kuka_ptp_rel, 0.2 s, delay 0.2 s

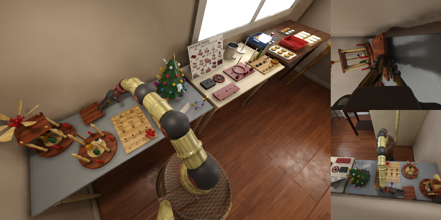R joints -15 59 27 41 68 69 -32, 746 436 775, -14 86 -49, 9 -49 -87, 15. Torso joints 112. Base. Camera 45 168 1590, 50 -21 -84, -38 -92 1

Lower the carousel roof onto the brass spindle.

PTP_REL {A1 -0.07, A2 -0.43, A3 -0.11, A4 0.17, A5 -0.10, A6 0.09, A7 0.39}
GRIP(0.3)
